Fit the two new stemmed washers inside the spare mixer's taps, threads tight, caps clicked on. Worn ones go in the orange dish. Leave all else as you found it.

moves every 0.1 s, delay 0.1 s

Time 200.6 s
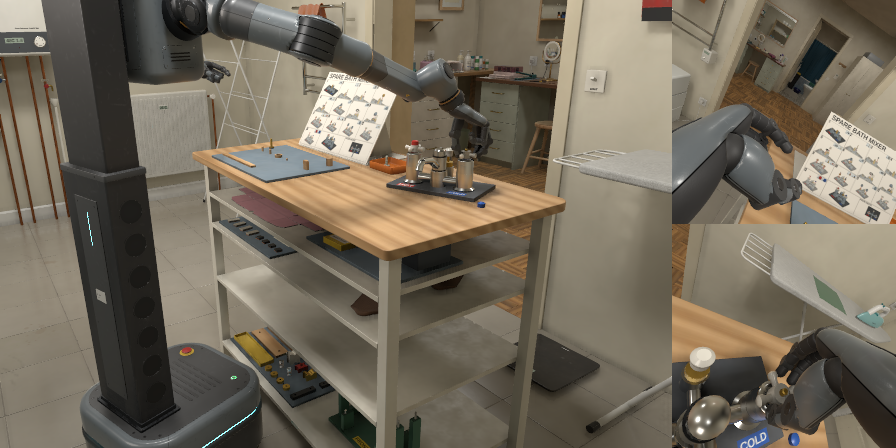C519 R588578615500600500598500519033t516521624i526571625m506571625r487540566e491508560 L396544783582537458454500411019t517478624i526429625m506456575r487460567e293514711

Rt500501500i499495500m500495500
Rt501502500i500499500m500499500
Rt501506499i500498499m500498499r500500499
R499500500t501510498i500497499m500497498r500500497
Ri500496499
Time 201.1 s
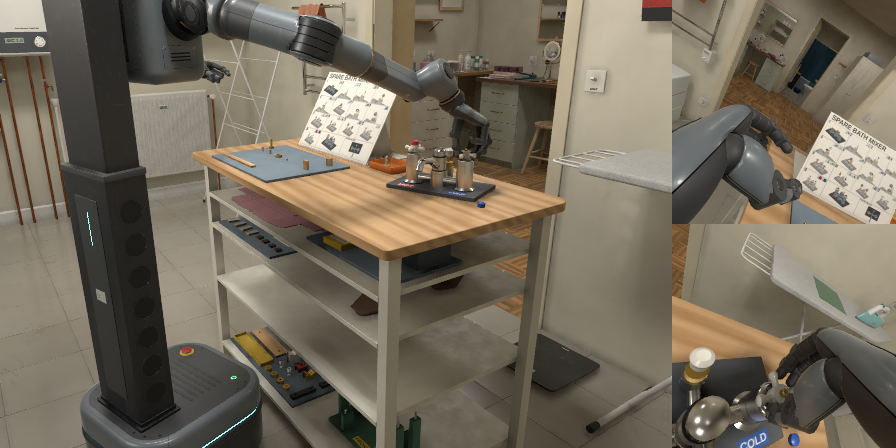C519 R588578615500600500598500519030t517522624i525568625m506568625r487540566e491508560 L397544783582537458454500411019t517478624i526429625m506456575r487460567e293514711

Rt500506499r500500497
R500498500m500496499r500500497
R500491500r500500497
R500483500r500500497
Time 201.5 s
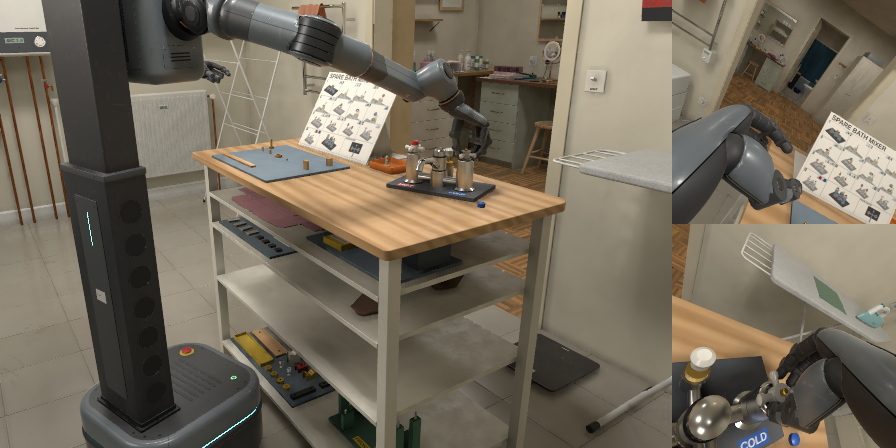C519 R588578615500600500598500519029t516523623i525568625m506568624r487540562e491508560 L397544783582537458454500411019t517478624i526429625m506456575r487460567e293514711

R499476500
R498475498
R491482489r500501499
R482493480
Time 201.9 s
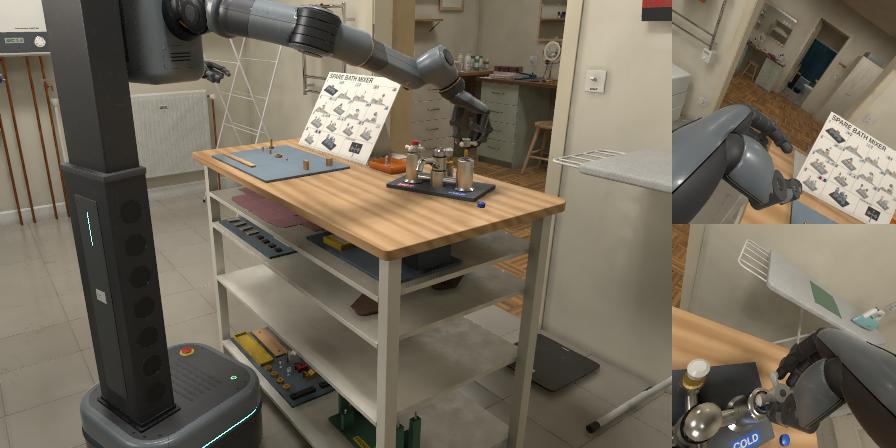C519 R587568614500600500598500519028t516523624i525567625m506568624r487540559e490500555 L396545783582537458454500411019t517478624i526429625m506456575r487460567e293514711

R475507472500500500500
R471518468t501508498i500496499r500501499e486469479 Le500500500
R469523467t501509498
R470523469m500496499r500501498
